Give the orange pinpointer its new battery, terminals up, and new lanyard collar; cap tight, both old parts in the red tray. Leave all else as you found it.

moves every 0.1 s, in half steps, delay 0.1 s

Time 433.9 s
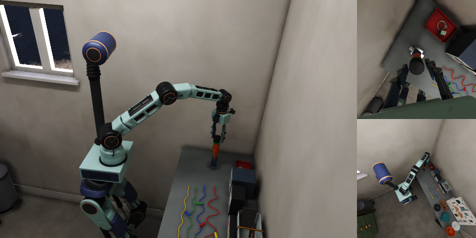C531 R564738593500600500569500427056e485651559

R500500500500464500500
R500500500500488500500
hold
R500500500
R500500500500502500460
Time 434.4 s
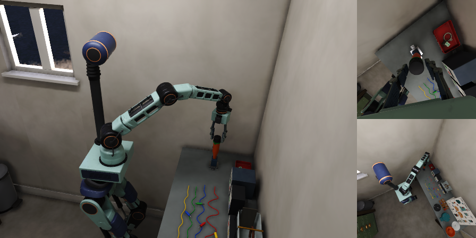C531 R564739593500600500587500451056e485651558

R500500500500500500460
R500500500500500500460
R500500500500500500460
R500500500500500500460
R500500500500500500490
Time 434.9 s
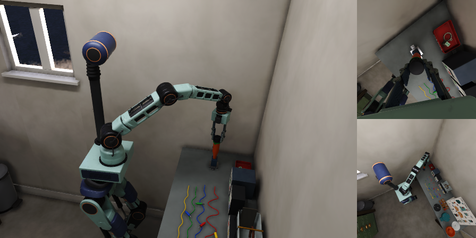C531 R564739593500600500587500451042e485651558

R500500500500506500490
R500500500500532500490
R500500500500558500500
R500500503500570500500
R504500505500568500500
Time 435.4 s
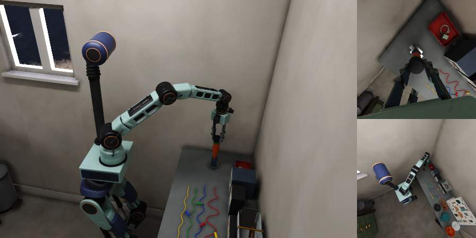C531 R563739592500600500571500430042e485651559

R503500502500542500500
hold
R497500500500504500500
hold
hold
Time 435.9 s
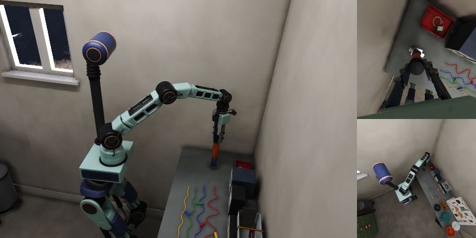C531 R564739593500600500551500414041e484651561

R499500502500502500515
hold
R500500500
hold
R501500498500494500500
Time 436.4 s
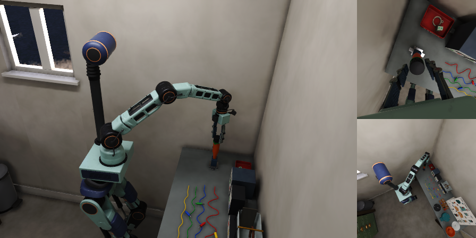C531 R564739593500600500550500414056e484651561

R500500500500474500500
R500500500500448500500
R498502499500420500500e508502479
R500500497500400500500
R500500500502392501500
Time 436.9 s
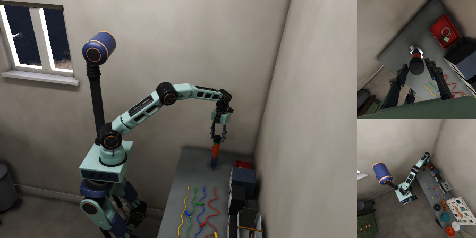C531 R564739593500600500584500446056e485651558

R502500501502390501500
R500500500502390501500
R500500500502390501500
R500500500500390500500
R500500500500396500500e509508477
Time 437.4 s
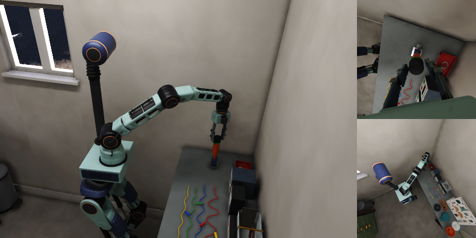C531 R564739593500600500589500546056e487653553

R500500500502416501500
R501500498502440501500
R500500500500470500500
hold
R500500500500500500500
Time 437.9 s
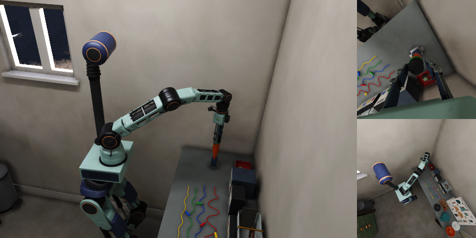C531 R564739593500600500549500587056e489654550

R500500500
R500500500500500500460
R500500500500500500460
R500500500500500500460
R500500500500500500460
R500500503500500500490
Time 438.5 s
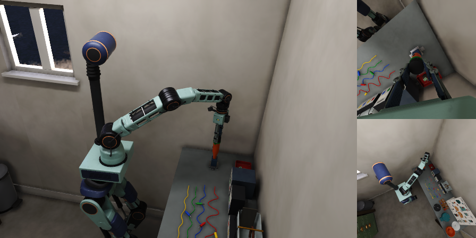C531 R564739593500600500549500587042e489654549

R500500503500500500490
R500500503500506500490
R500500503500526500500
R500500503500554500500
R499500502500586500500
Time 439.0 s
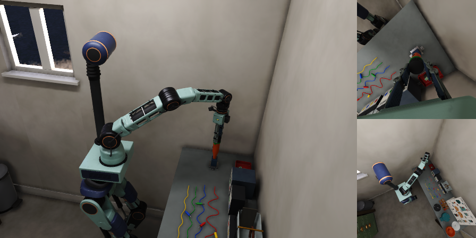C531 R564739592500600500559500581042e489654550

R495502506500606500500
R498502506498612499500
R500502503497614500500
R502502501498612499500e494496515
R500500503498614499500
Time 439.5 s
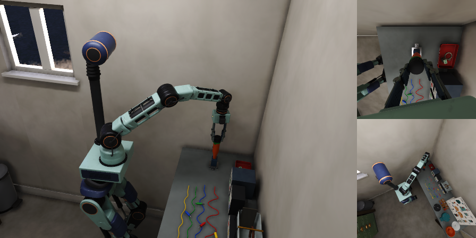C531 R564739593500600500600500497042e487652555

R500500500498612499500
R500500503500608500500
R500502500500588500500
R500500500500562500500
R499500502498536499500
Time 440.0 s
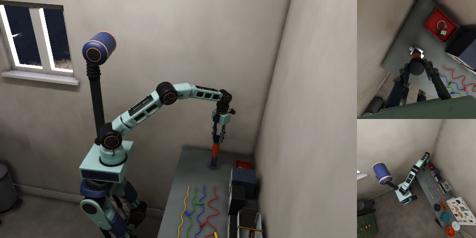C531 R564739593500600500559500419042e485651560

hold
hold
R500500500500500500514
hold
hold
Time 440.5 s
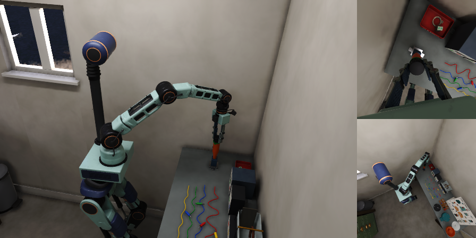C531 R564739593500600500551500414047e484651561

hold
hold
R500500500500486500500
R500500500500462500500
R498500499502434501500
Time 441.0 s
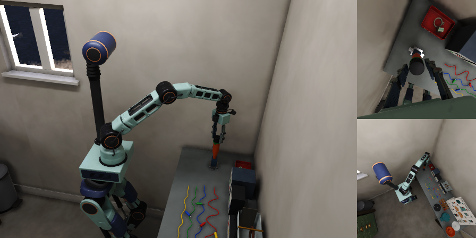C531 R564739593500600500558500418055e484651561

R498502499502408501500e509504477
R500502500502394501500
R501500498500390500500
R500498500500392500500
R500498500502390501500
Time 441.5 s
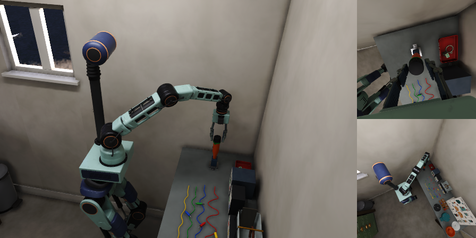C531 R564739593500600500600500496055e486652556

R501500498502392501500
R500502500502390501500e510508475
R499502502502404501500
R501500498500428500500
R500498500500456500500
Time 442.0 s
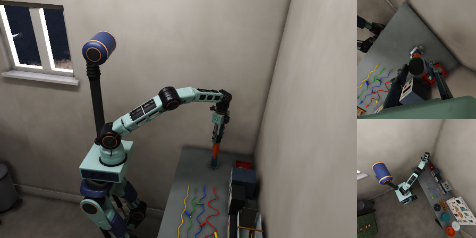C531 R564739593500600500561500579055e489653550

R500500500500482500500
hold
hold
R500500500500500500460
R500500500500500500460
R500500500500500500460
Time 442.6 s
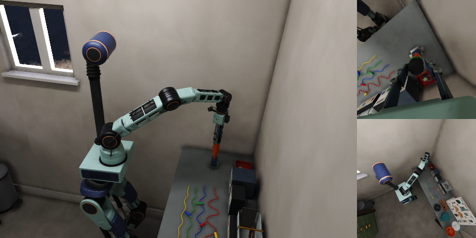C531 R564739593500600500549500587055e489654550

R500500500500500500460
R500500503500500500460
R500500503500500500490
R500500503500502500490
R499500502500516500490
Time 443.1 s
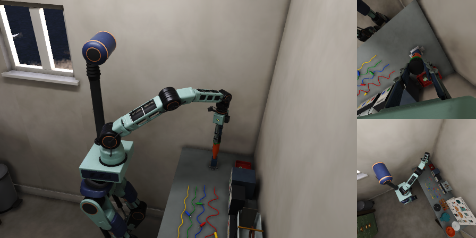C531 R564739593500600500549500587041e489654550

R499500502500538500500
R499500502500572500500
R496500505500598500500
R499500504498610499500e494496518
R499500504497612500500
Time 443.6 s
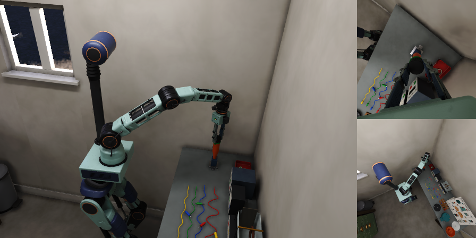C531 R564739592500600501583499556042e488652552

R502500501500614500500
R500500503501612498500
R500502503498614499500
R502502501498612499500
R500502500499600502500
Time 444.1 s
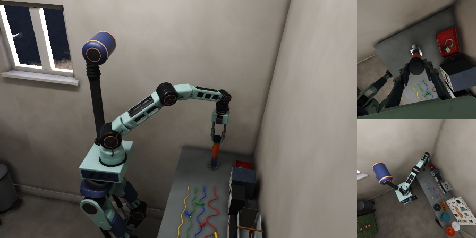C531 R564739593501600500591500457042e485651557

R500502500500578500500
R498500499498550499500e498498503
R498500499498522499500
hold
hold
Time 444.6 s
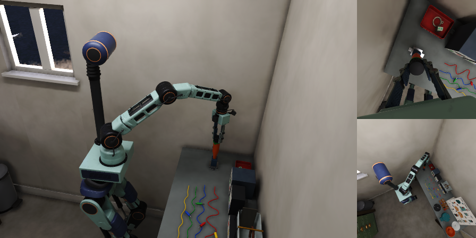C531 R564739593500600500551500414041e484651560

R500500500502502501520
hold
hold
hold
hold
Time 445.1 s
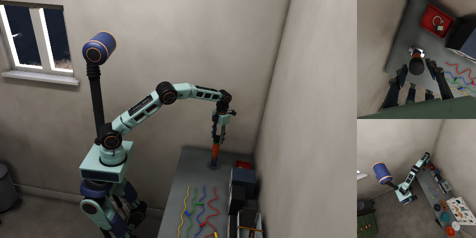C531 R564739593500600501550501414062e485651560

hold
R500488500
R497474500
R490458497501500496500e474470506
R476450492501500491500e451444499
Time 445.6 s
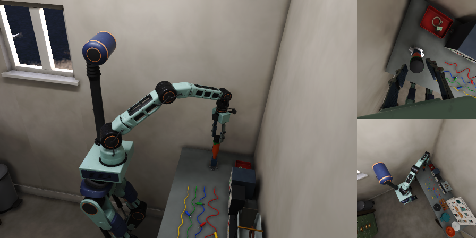C531 R563735593500600501550500414061e484650560

R453450486505500484500e421414479
R433460476508500476500e391398463
R421468469511500471500e373404457
R415472470512500469500
R429480475508500476500
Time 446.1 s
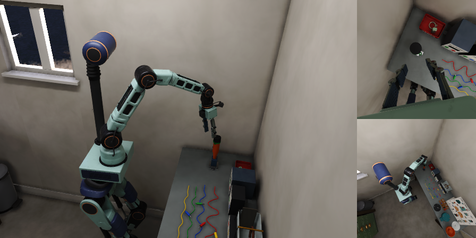C531 R548724587522597508550496413061e460627553

R450488483505500484500
R476496492
R492500497500500500500
hold
hold
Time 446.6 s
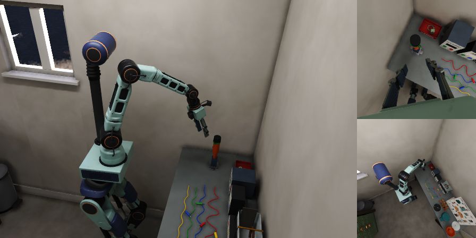C531 R539721584533594511549493413061e441619548

hold
hold
hold
hold
hold
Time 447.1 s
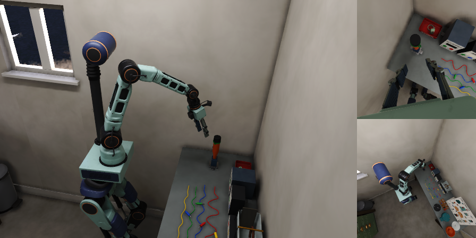C531 R539721584532594511549493413061e442619548

hold
hold
hold
hold
hold
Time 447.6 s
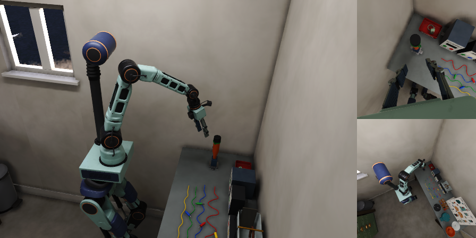C531 R539721584532594511549493413061e442619548

done
